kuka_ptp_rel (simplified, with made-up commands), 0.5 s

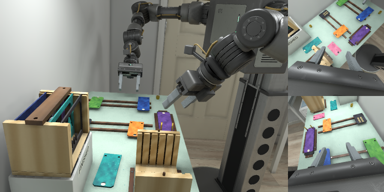R joints 89 37 -119 111 -13 -2 -102, 509 -59 94, 17 74 -65, 98 -22 0, 63. L joints 42 72 -29 136 -72 -2 -104, 431 312 183, 38 -49 -79, -90 -40 -18, 67. Torso joints 707. Camera 663 876 441, -22 -90 -37, -98 21 6

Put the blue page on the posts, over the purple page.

R: PTP_REL {A1 3.00, A2 3.29, A3 -1.33, A4 -16.59, A5 -0.95, A6 20.27, A7 -4.22}
L: PTP_REL {A1 30.04, A2 -21.49, A3 -35.98, A4 -1.34, A5 -2.62, A6 -3.07, A7 10.29}
SET_torso({t1 -1.7})
